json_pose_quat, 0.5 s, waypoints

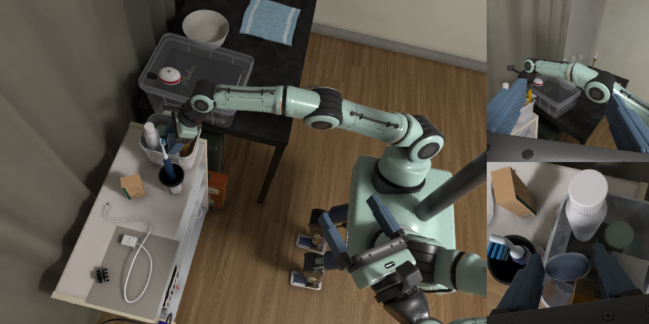R 658 -35 152, 42 20 -89, 43 -90 0, 59. L 214 191 488, 57 -82 -7, -82 -57 -3, 94. Camera 405 433 1068, 3 -45 -89, -97 -22 8
{"right": {"position": [0.658, -0.035, 0.152], "rotation": [0.052, -0.948, -0.212, -0.233], "gripper": 0.059}, "left": {"position": [0.214, 0.191, 0.488], "rotation": [0.307, 0.641, -0.351, 0.610], "gripper": 0.094}}

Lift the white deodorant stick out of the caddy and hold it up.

{"right": {"position": [0.657, -0.035, 0.152], "gripper": 0.038}, "left": {"position": [0.245, 0.190, 0.457], "rotation": [0.317, 0.679, -0.327, 0.576]}}
